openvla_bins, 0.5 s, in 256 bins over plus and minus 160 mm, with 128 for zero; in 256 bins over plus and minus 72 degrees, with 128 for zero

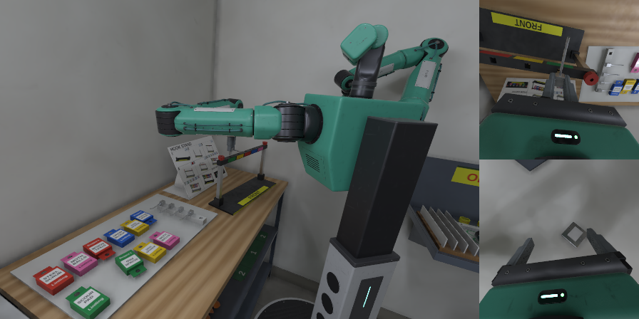R 605 -263 1139, 64 46 62, -73 62 29, 110. L -44 -57 1138, -8 95 31, -56 22 -80, 17. Base. Camera 608, 9 -95 -31

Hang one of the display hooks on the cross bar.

128 128 128 128 128 128 255 128 137 131 128 128 128 0 128 128 128
